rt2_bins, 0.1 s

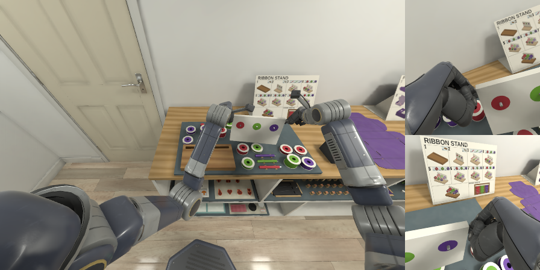R 684 -245 216, 26 31 -91, 87 -49 8, 0, tips 21 44 80, 17 47 124, 6 43 75, -10 40 66, -22 38 60. L 659 9 214, 38 -29 -88, -91 -26 -31, 0, tips 21 -44 80, 17 -48 125, 6 -44 74, -10 -40 66, -22 -39 60. Base. Head 14 45. Camera 116 16 628, 68 18 -71, 25 -97 0

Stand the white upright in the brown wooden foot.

0 127 129 129 128 128 128 255 128 128 128 128 128 128 128 128 128 128 128 128 128 128 128 127 129 129 128 128 128 255 128 128 128 128 128 128 128 128 128 128 128 128 128 128 128 128 128 128 128 128
